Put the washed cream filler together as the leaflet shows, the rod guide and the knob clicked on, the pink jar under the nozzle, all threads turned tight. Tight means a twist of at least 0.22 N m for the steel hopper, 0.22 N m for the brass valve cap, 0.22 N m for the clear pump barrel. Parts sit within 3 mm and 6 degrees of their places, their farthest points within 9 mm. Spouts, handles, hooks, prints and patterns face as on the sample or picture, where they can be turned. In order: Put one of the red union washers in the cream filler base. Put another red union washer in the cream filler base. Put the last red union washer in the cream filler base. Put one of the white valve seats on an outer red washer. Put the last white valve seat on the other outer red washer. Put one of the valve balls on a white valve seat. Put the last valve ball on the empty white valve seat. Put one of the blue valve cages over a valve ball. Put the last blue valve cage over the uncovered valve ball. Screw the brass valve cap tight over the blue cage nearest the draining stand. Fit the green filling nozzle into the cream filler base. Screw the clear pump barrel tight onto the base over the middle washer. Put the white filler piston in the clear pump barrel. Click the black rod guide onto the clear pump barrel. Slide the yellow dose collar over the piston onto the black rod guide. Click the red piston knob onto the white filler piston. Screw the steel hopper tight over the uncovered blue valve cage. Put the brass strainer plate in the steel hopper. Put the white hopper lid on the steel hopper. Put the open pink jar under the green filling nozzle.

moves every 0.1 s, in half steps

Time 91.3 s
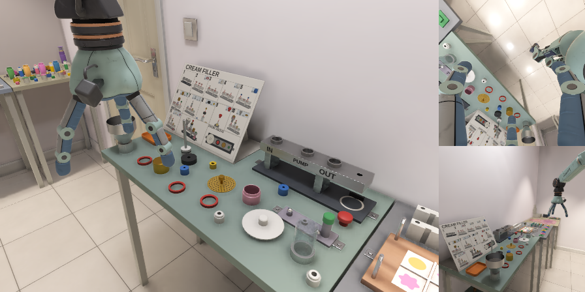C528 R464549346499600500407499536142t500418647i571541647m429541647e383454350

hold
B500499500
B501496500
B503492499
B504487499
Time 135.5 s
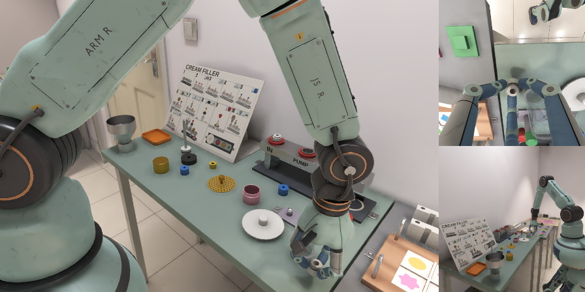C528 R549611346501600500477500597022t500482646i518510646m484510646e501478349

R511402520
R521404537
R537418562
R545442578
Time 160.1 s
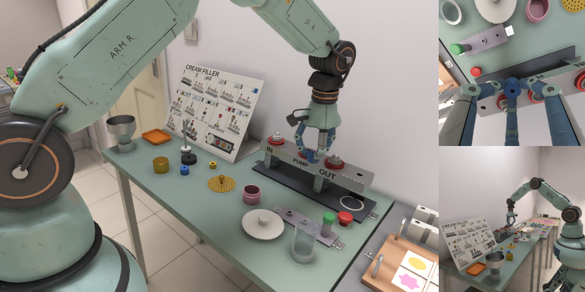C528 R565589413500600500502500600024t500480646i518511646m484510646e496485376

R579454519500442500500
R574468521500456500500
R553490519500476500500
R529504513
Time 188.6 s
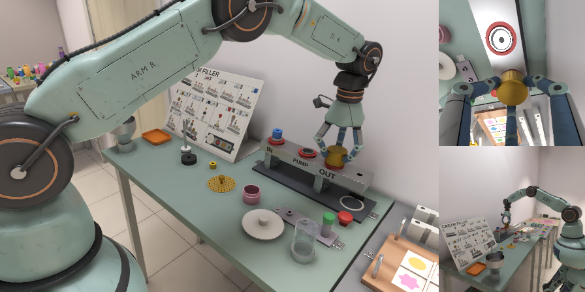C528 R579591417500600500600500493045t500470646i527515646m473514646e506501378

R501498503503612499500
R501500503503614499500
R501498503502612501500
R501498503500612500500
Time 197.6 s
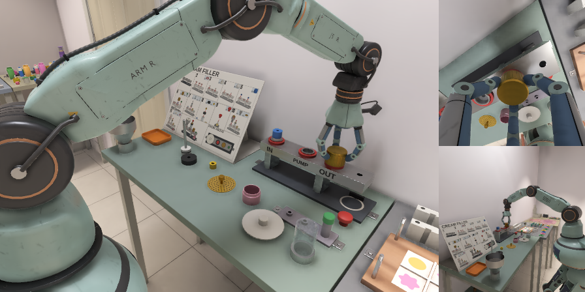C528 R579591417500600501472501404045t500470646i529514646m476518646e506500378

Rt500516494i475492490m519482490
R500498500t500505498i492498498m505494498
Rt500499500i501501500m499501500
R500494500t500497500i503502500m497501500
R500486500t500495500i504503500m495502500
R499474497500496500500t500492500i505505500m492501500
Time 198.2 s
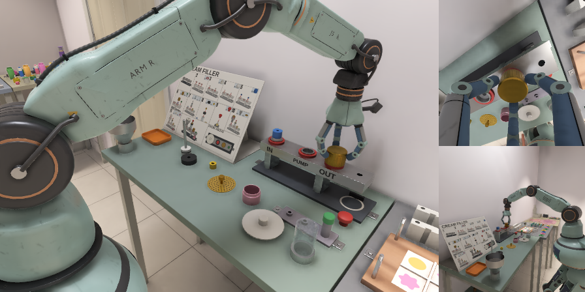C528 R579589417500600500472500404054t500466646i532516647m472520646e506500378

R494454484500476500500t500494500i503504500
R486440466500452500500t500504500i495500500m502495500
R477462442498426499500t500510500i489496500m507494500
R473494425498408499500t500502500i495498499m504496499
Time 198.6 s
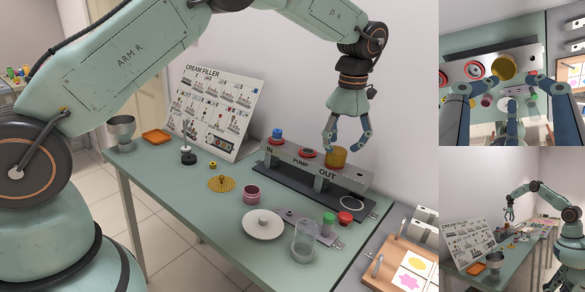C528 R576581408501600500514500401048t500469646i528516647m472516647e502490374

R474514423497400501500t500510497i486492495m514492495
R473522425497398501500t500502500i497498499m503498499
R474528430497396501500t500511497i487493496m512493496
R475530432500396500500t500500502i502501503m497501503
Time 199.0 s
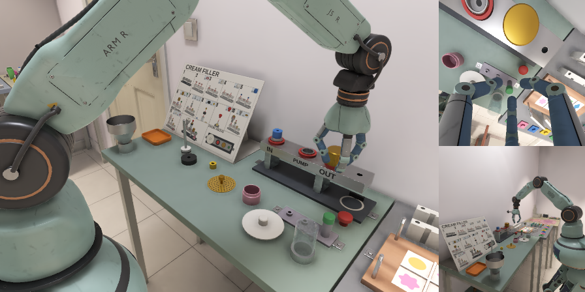C528 R570586392500600500579500438030t500475644i519511644m481511644e498481367

R475536432500398500500t500505499i494496499m506496499
R475544432497400501500t500496502i506503503m495503503
R477556438497410501500
R482564451498424499500m495503502
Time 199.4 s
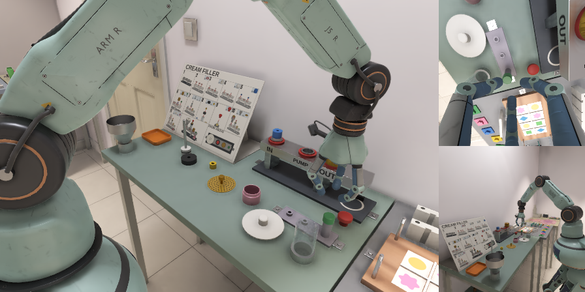C528 R565596378500600500600500502036t500473646i522513646m478513646e498479362

R490554472498454499500
R496538489500480500500
R499518497500496500500
R500506500
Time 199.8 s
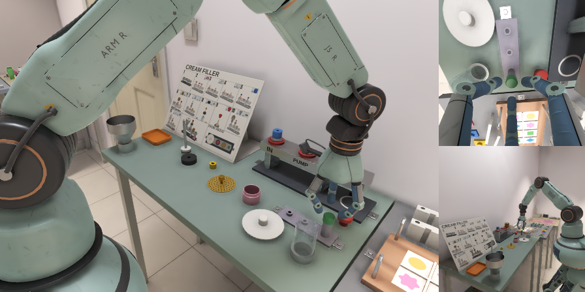C528 R564603376500600500599500517039t500472646i524514647m477513647e500481361

hold
hold
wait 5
R501506498
R501514498
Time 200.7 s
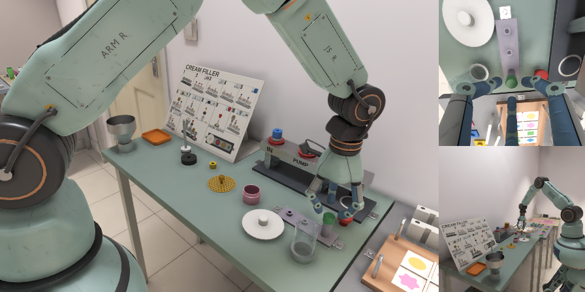C528 R564604376500600500599500517039t500472646i524514647m477514647e501482362

R501524498
R501528498t500505500i496497500m504497500
R503522499
R500516500t500505500i495497500m505497500
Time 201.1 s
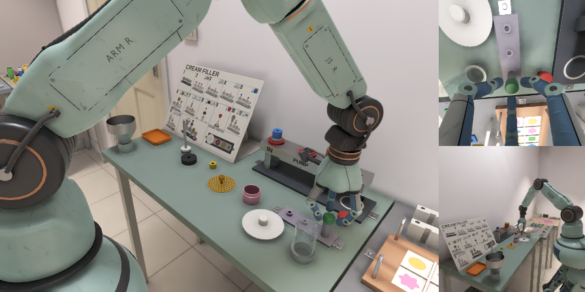C528 R564609376500600500599500517033t500476646i521512647m479512647e503485362

Rt500505500i495498500m505498500
R500502500t500505500i495498500m505498500
Rt500505500i495498500m505497500
Rt500501500i499499500m501499500
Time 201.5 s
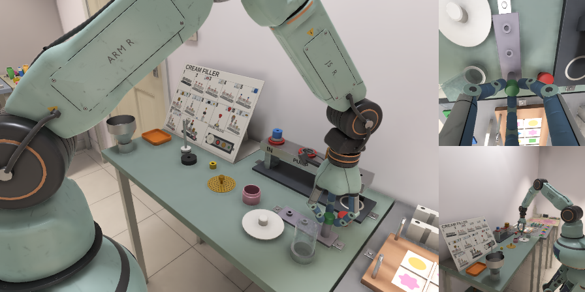C528 R564610376500600500599500517023t500481647i517510647m483510647e503485362

Rt500510495i486492492m514492492
Rt500521488i473484481m527485481
R500498500t500528482i465480471m535480471
R500488500t500527483i466481473m533481473
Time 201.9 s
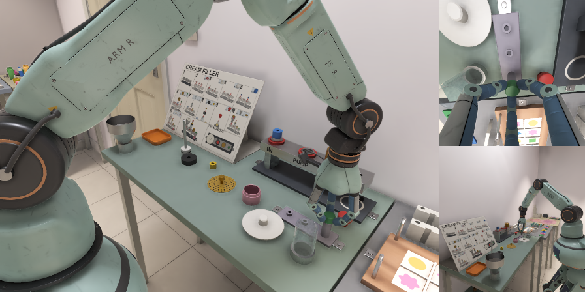C528 R564609376500600500599500517019t500483645i515509646m485509646e503485362

R500472500t500526484
R499446502i467480473
R504426506500496500500
R525426524500476500500
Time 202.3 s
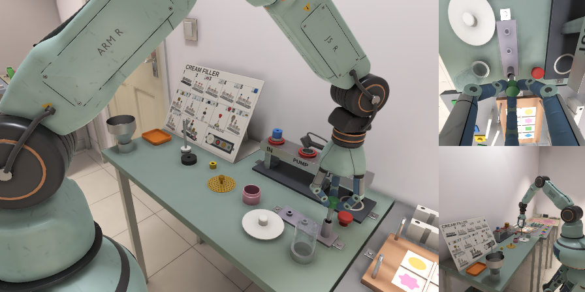C528 R565597377500600500598499520019t500483645i515509646m485509646e499480361

R543436542499450502500
R549450552497426501500
R547462548498410499500
R544468545500400500500
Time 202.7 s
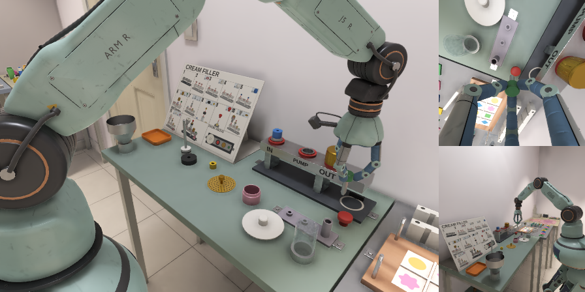C528 R575587387500600500571500570019t500483645i515509646m485509646e501483364

R541472542500398500500
R542476544500400500500
R545476548500402500500
R549480552500408500500
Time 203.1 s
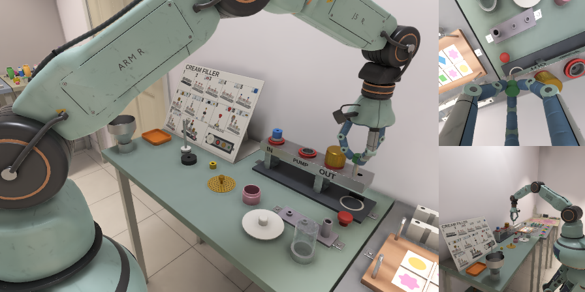C528 R585581397499600500506500600019t500483645i515509646m485509646e506491367

R550484550501420498500
R539496541501450498500
R522504525500482500500
R510504511
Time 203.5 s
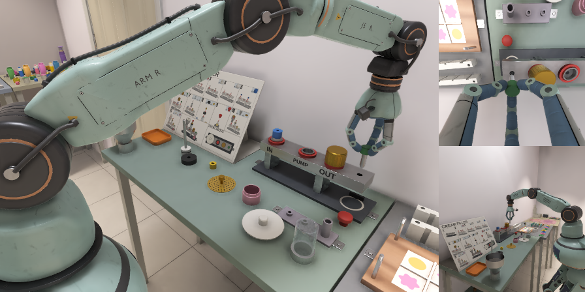C528 R592581404499600500475500597019t500483645i515509646m485509646e512504371

R504502502501500498500
hold
hold
R500512500502500501500
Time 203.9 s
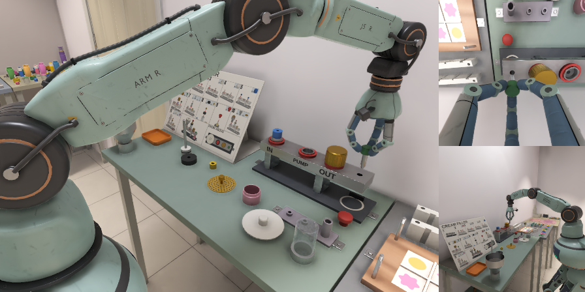C528 R592581404500600500475500597019t500483645i515509646m485509646e512505371

R500524500503500503500t500525485m533482474
R501526498
R501522498
R500522500
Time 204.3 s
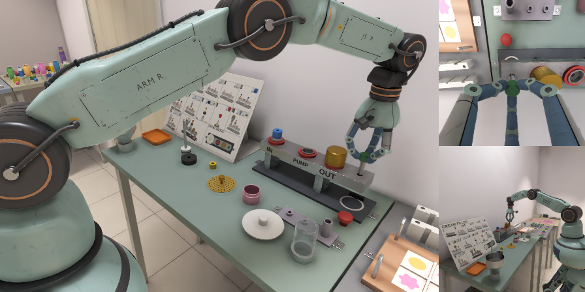C528 R592586404498600501475498597019t500483645i516509646m485509646e513507371

R500526500
R500534500
R500544500
R500548500
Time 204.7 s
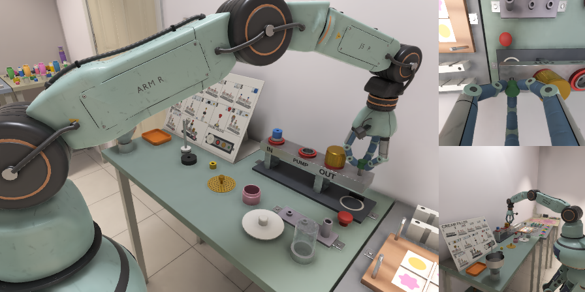C528 R592592404499600501475498597019t500483645i516509646m485509645e514509371

R500540500
R500532500
R498530499
R498530499
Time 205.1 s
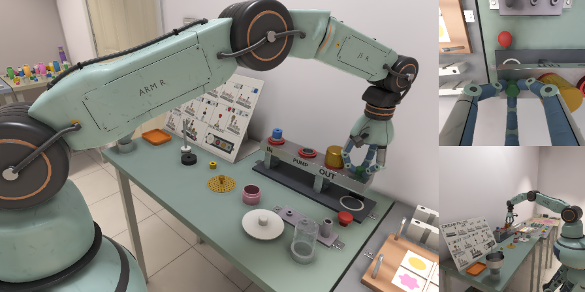C528 R592597404499600501475498597019t500483645i515509646m485509645e515511372

R500528500
hold
hold
R498516499
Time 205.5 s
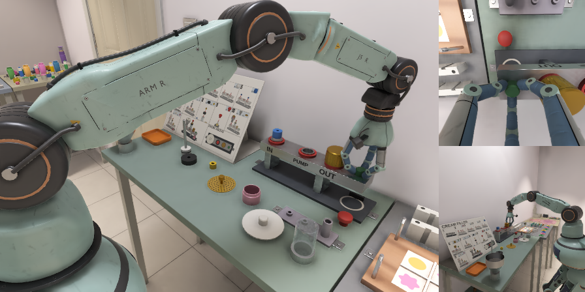C528 R592597404499600502475498597019t500483645i515509645m485509645e515511372

R498510499
R498504499
R498500499
R498498499
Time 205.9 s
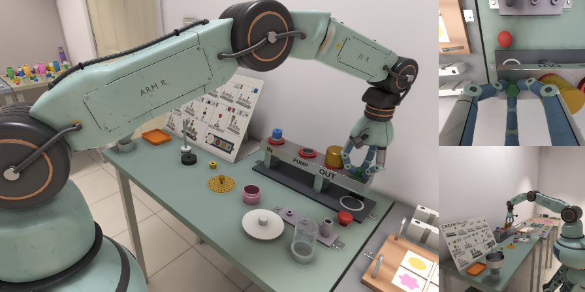C528 R592597404499600501475498597019t500483645i515509646m485509645e515511372

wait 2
Rt500514493i482489489m518489489
R499498497t500501500i499500500m501500500
R499496497t500498500i502501500m498501500
R498494499t500496500i503502500m497502500
R498490499t500494500i505502500m496502500
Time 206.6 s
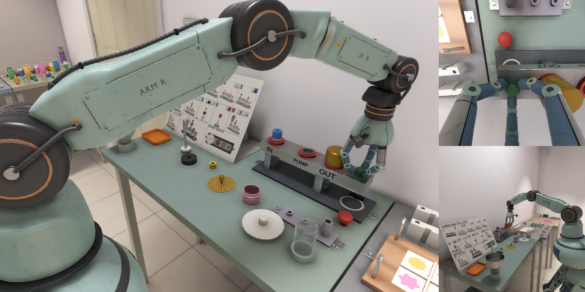C528 R592597404498600501475498597025t500481646i517511646m482511646e515510372

R494482493500498500500t500497500i502501500m499501500
R477470477500492500500t500487501i511506500m489506500
R458464462500484500500t500486501i513507500m486508500
R441472446500470500500t500487501m487508500
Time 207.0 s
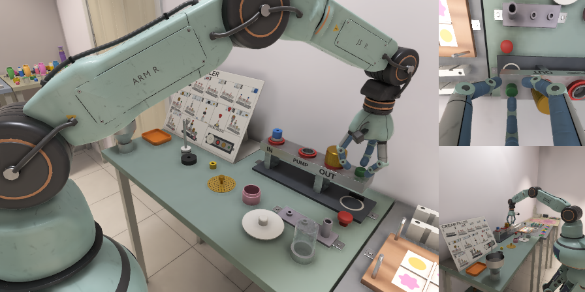C528 R587591400499600501469498595046t500469646i526516646m473516647e510499370

R433486438498460499500m493504500
R428498434498452499500m498501500
R426506433497446501500
R425512433497444501500m501499500
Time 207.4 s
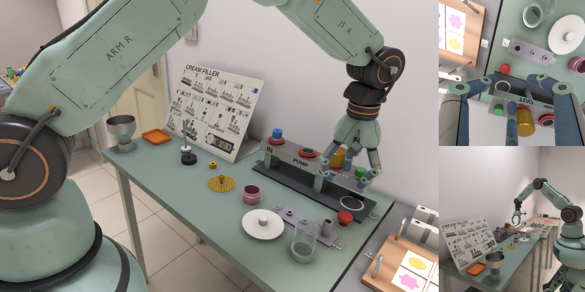C528 R572590386499600501439499579061t500462647i533519646m466520647e500482364

R426516433498444499500
R428518434498448499500
R428522434497450501500
R437524440499462502500
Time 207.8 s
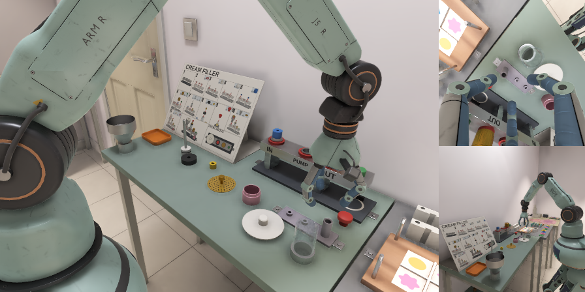C528 R556593371500600500413500550060t500462647i533519646m467519647e492472358

R442524447500472500500
R459520463500484500500
R476516479
R491510492
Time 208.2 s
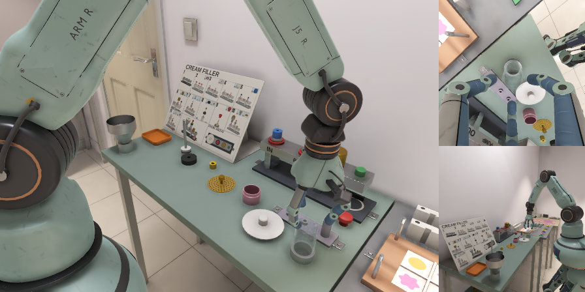C528 R547598363500600501407500537060t500462647i533519646m467519647e489469355

hold
hold
R503508499
R505520498
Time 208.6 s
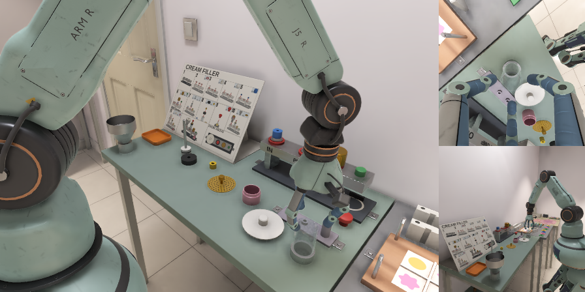C528 R547599363500600500407500537060t500462647i533519646m467519647e490470355

R505534498
R503542499t500506500i496498500m504497500
R501538498
R500526500t500506500i496498500m505498500
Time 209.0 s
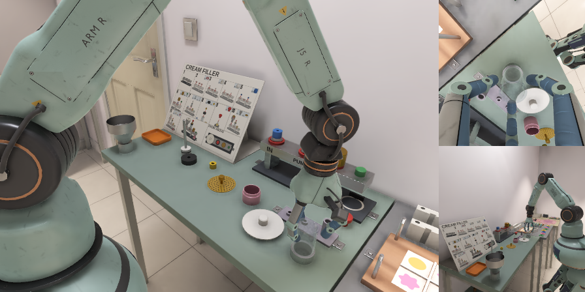C528 R547606362500600500407500537053t500467647i531518646m470517647e495474356

R500514500t500506500i496498500m505498500
Rt500506500i497498500m505498500
Rt500506500i497498500m504497500
Rt500501500i500499501m504497500
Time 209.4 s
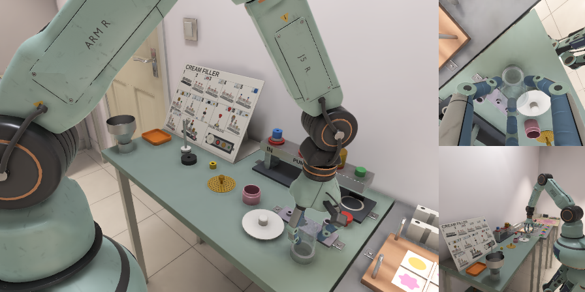C528 R548608362500600500407500537044t500472647i527516646m474515647e496475356

Rt500509497i490494497m511494496
Rt500518492i479487490m521488489
R500498500i478488490m521488489
R501490507
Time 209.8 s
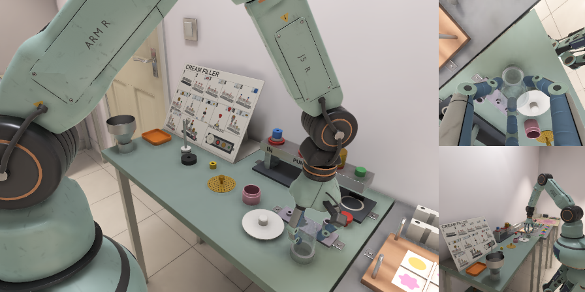C528 R547608362500600500407500537040t500474646i526515646m476514646e496475356

R505478518500498500500t500518492i476487489m522487489
R509464539500494500500t500521490i474485486m525485486
R515452561500488500500t500523489i471484484m528484484
R519446578500480500500
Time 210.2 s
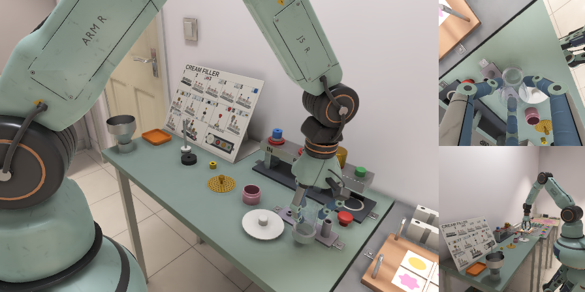C528 R550600372500600500405500531040t500475646i526515646m476514646e492473359

R522446586500474500500
R523448588500470500500
R523450588500466500500
R522454586500464500500
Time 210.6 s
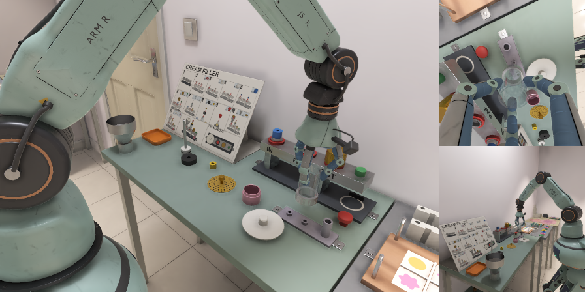C528 R555589391500600500400500508040t500475646i526515646m476515646e490473365

R522456586500464500500
R522456586502466501500
R522456590502466501500
R523458593500466500500
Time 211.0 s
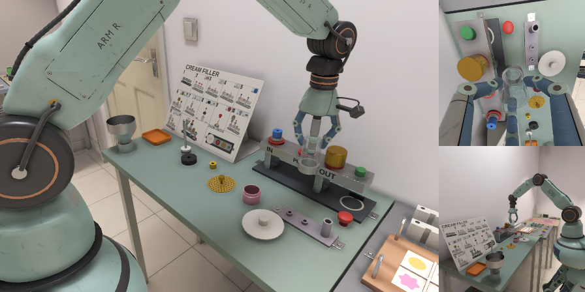C528 R560579410499600500402499482040t500475646i526515646m476515646e491478372

R522462590501470498500
R522466586501476498500
R520472579502482501500
R516486559502490501500
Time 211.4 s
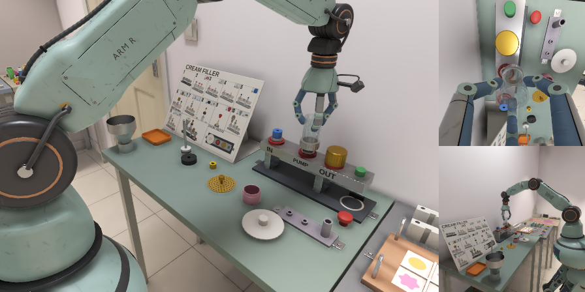C528 R564573428499600500406499465040t500475646i526515646m476515646e494486380

R510498537
R504500515
hold
hold
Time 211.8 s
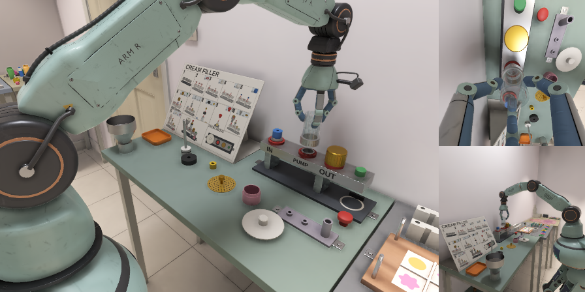C528 R565573431500600500406500465040t500475646i526515646m476515646e496490383

R500500500t500522490i470485484
R500500500500498500500
hold
R500506500
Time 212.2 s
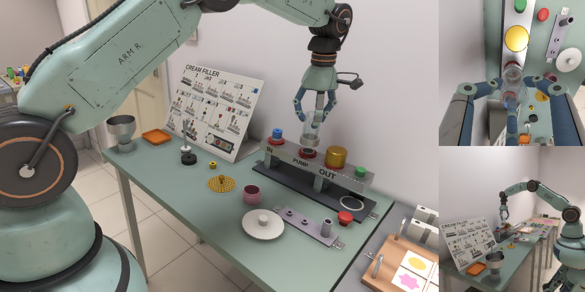C528 R565573432500600500407500464040t500475646i526516646m476514646e496490383

R500516500
R499524502
R499524502
R500520500
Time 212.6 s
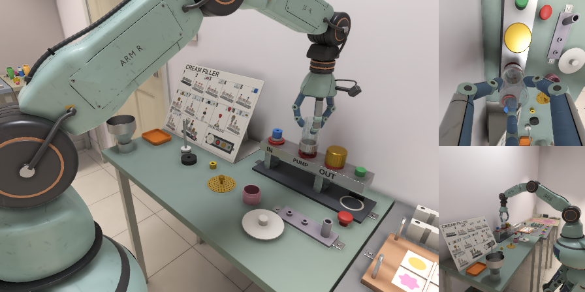C528 R565578432500600500407500464040t500475646i526516646m476514646e496492383

R500516500
R500510500
hold
hold
R500504500500548500500
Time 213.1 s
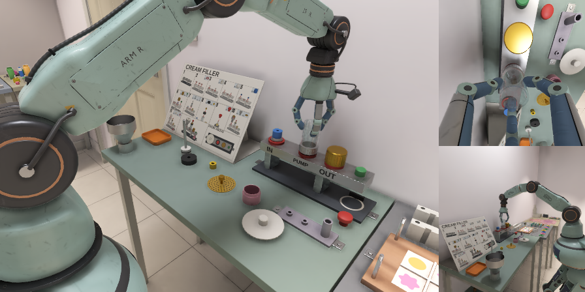C528 R565580432500600500407500464040t500475646i526515646m476514646e497492383

R500504500500594500500
R500504500500612500500
R500504500502614501500
R500504500502614501500
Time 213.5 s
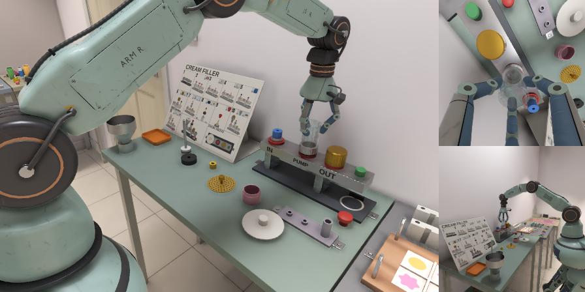C528 R566580431500600500407500538040t500475646i526515646m476514646e497492383

R500504500500612500500
R500504500500614500500
R500504500502616501500
R500504500502614501500
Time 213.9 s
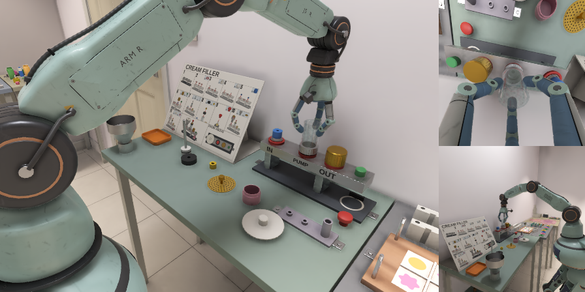C528 R565580431500600500465500594040t500475646i526515646m476514646e497492383

R500504500502614501500
R499504502500614500500
R499504502500614500500
R501504503502614501500
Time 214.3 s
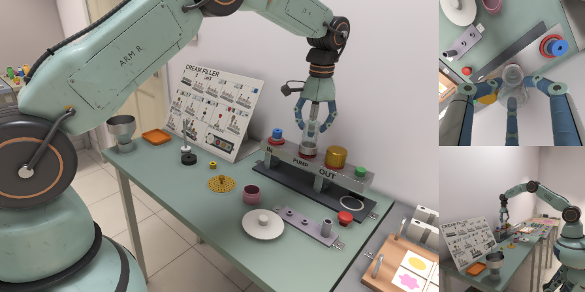C528 R565580431500600499546501589040t500475646i526515646m476514646e497492383

R502504501503616499500
R502504501501612498500
R501504503500614500500
R502504501502614501500
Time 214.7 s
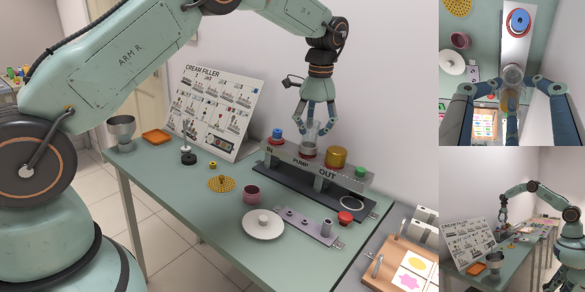C528 R564580431500600500597500526040t500475646i526515646m476514646e496491383

R502504501503616499500
R502504501500612500500i470486484
R502504501500612500500
R504504502500616500500
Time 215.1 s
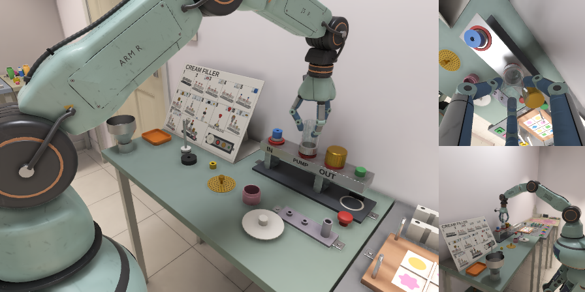C528 R564580431500600500584500446040t500475646i526515646m476514646e496492383

R502504501501616498500
R503504499501614498500
R503504499502612501500
R503504499502614501500
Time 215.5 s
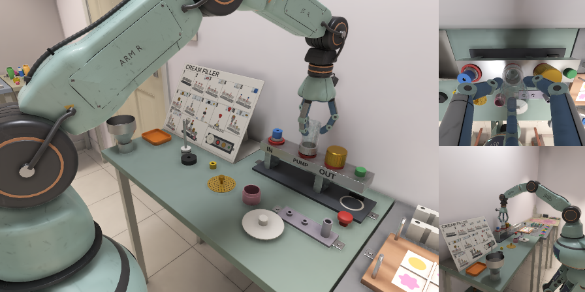C528 R564580432500600500515500401040t500475646i526515646m476514646e496492383

R503504499500614500500
R503504499500614500500
R503504499500608500500
R501504498500568500500
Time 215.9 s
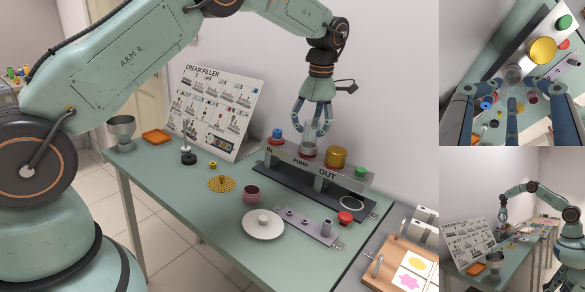C528 R565580432500600500438500422040t500475646i526515646m476514646e497492384

hold
hold
hold
R500500500
hold
R500500500
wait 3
Rt500521490m529485484
hold
Rt500515494i478489490m521489490
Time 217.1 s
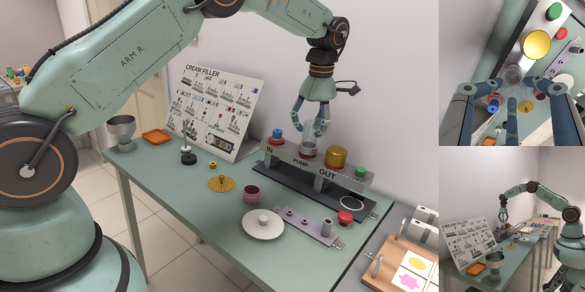C528 R565580432500600500430500428040t500475646i526515646m476514646e497492384

R500502500500498500500t500505499i493497498m506497498
R498504499500494500500t500499500i501501500m499500500
R498506499500492500500t500497500i503501500m497501500
R500506500500480500500t500494500i504502500m496503500
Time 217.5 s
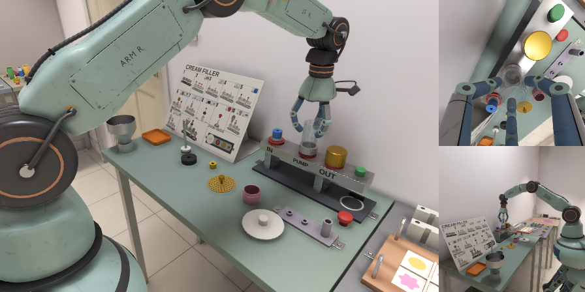C528 R565580432500600500434500425045t500472646i528517646m473515646e497492384

R500504500498444499500t500492500i505503500m495504500
R501500498498408499500i504502500m497502500
R499500497500394500500t500497500i500500501
R501500498500390500500
